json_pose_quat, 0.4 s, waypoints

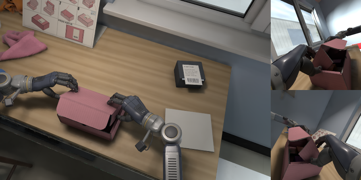R 476 -53 106, 7 70 -71, 38 64 67, 47, tips 15 16 124, 24 79 126, 6 77 125, -10 40 66, -21 39 59. L 467 135 102, 21 -76 -62, -49 47 -74, 42, tips 18 -20 124, 20 -77 126, 4 -77 125, -12 -78 121, -27 -80 109. Base. Camera 122 -223 807, 55 16 -82, 38 -92 8
{"right": {"position": [0.476, -0.053, 0.106], "rotation": [0.041, -0.194, -0.905, -0.377], "gripper": 0.047, "thumb": [0.015, 0.016, 0.124], "index": [0.024, 0.079, 0.126], "middle": [0.006, 0.077, 0.125], "ring": [-0.010, 0.040, 0.066], "little": [-0.021, 0.039, 0.059]}, "left": {"position": [0.467, 0.135, 0.102], "rotation": [0.020, 0.274, -0.856, 0.438], "gripper": 0.042, "thumb": [0.018, -0.020, 0.124], "index": [0.020, -0.077, 0.126], "middle": [0.004, -0.077, 0.125], "ring": [-0.012, -0.078, 0.121], "little": [-0.027, -0.080, 0.109]}, "base": [0.000, 0.000, 0.000]}

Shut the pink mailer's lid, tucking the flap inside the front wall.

{"right": {"position": [0.454, -0.066, 0.140], "rotation": [0.025, -0.247, -0.916, -0.315], "gripper": 0.061, "thumb": [0.015, 0.008, 0.125], "index": [0.024, 0.084, 0.125], "middle": [0.006, 0.084, 0.125], "ring": [-0.010, 0.040, 0.065]}, "left": {"position": [0.468, 0.134, 0.099], "rotation": [0.020, 0.274, -0.857, 0.436], "gripper": 0.048, "thumb": [0.012, -0.014, 0.125], "index": [0.021, -0.076, 0.126], "middle": [0.004, -0.076, 0.125]}}
